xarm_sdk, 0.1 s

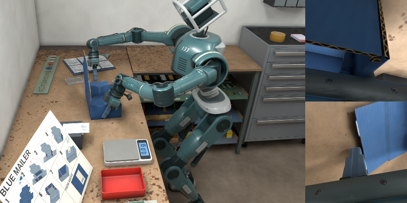R 540 -294 29, -2 41 -91, -3 91 42, 0. L 537 113 22, 45 1 -89, -3 100 -1, 9. Base. Camera 691 1509 913, -24 -83 -50, -97 24 6
right.set_servo_cartesian([540.5, -294.1, 28.7, 155.5, -0.3, -177.7])
right.set_gripper_position(0)
left.set_servo_cartesian([537.0, 113.2, 22.3, -179.6, 27.0, -177.9])
left.set_gripper_position(73)
base.move(0.0, 0.0, 0.0)

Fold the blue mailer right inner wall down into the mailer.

right.set_servo_cartesian([541.2, -288.3, 15.6, 154.1, 0.2, -177.7])
right.set_gripper_position(1)
left.set_servo_cartesian([536.9, 114.7, 16.1, -179.7, 27.8, -177.7])
left.set_gripper_position(70)
